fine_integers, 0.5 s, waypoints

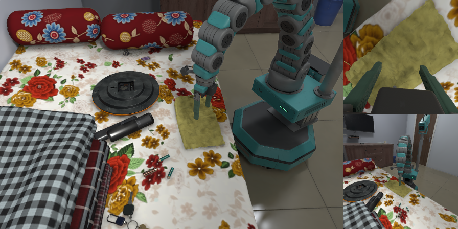R 578 55 68, 0 0 -100, 91 41 0, 72. Camera 1035 641 771, -34 -62 -70, -87 49 -1
57797,5504,6796,-17090,-26356,63,7159

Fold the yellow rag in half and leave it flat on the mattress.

59734,10238,7247,-22843,-21546,-42,7559
